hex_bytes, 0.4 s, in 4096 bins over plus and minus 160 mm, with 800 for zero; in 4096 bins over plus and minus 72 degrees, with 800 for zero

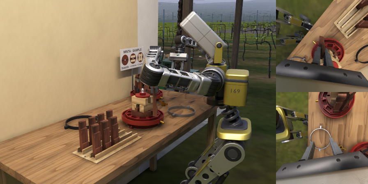R 248 326 1700, -12 95 -29, -93 -1 37, 48. L 85 368 1396, 0 100 -1, -99 0 12, 11. Base. Camera 598, 0 26 97, 100 1 0

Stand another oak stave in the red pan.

8008008008008008008F93855FA7F87FA7F3694FFF800800800
